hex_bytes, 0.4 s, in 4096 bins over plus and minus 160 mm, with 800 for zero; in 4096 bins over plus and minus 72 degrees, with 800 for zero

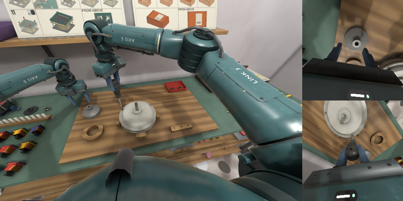R -165 275 375, 0 100 1, -41 1 -91, 31. L -388 397 399, 0 100 1, 95 0 30, 64. Base. Camera 517, 0 70 71, 100 0 0

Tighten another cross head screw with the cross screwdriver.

7F681480280C7FDD73CD98008008008008008006BB800800800
